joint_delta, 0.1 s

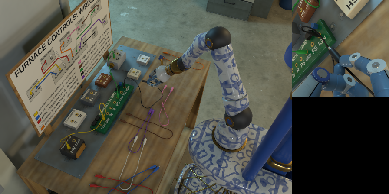R joints 31 31 -3 123 -74 -33 -146, 549 -176 919, 70 14 -70, -68 -19 -71, 14, tips 0 28 102, 7 3 144, -8 3 143. Torso joints 537. Base. Camera 127 798 2071, 26 -58 -77, -91 -42 1

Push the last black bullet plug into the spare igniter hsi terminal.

R500500500501503499497486t500500499i489497494m511497494
